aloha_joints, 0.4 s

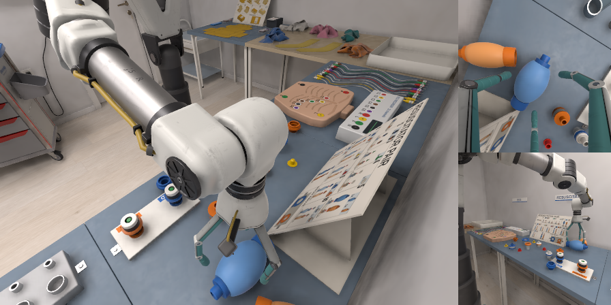R joints 80 33 -105 31 -82 72 5, 694 -397 90, -1 -9 -100, -99 10 0, 118, tips 0 -65 199, 57 33 200, -57 32 199. Torso joints 477. Base. Camera 823 -538 540, -52 54 -67, 76 65 -6
[1.388, 0.572, -1.839, 0.540, -1.431, 1.251, 0.082, 0.68, 0.000, -0.065, 0.199, 0.057, 0.033, 0.200, -0.057, 0.032, 0.199, 0.477, 0.000, 0.000, 0.000]

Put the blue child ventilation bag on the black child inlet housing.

[1.319, 0.513, -1.827, 0.422, -1.418, 1.211, 0.030, 0.61, 0.000, -0.060, 0.199, 0.054, 0.031, 0.200, -0.052, 0.031, 0.199, 0.477, 0.000, 0.000, 0.000]
